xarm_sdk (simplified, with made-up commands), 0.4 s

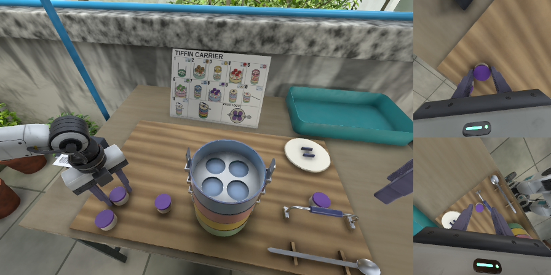R 362 -342 224, 0 0 -100, -67 74 0, 55. L 361 305 42, 0 0 -100, 78 -63 0, 52. Base. Camera 150 9 546, 69 8 -72, 11 -99 0
right.set_servo_cartesian([361.8, -342.0, 224.0, 180.0, 0.0, -138.1])
right.set_gripper_position(367)
left.set_servo_cartesian([360.7, 305.5, 41.8, 179.9, -0.1, 51.0])
left.set_gripper_position(344)
base.move(0.0, 0.0, 0.0)

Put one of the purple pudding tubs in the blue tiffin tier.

right.set_servo_cartesian([361.6, -342.0, 223.7, 180.0, 0.0, -138.1])
left.set_servo_cartesian([360.7, 305.4, 53.9, 179.8, -0.1, 51.0])
left.set_gripper_position(279)
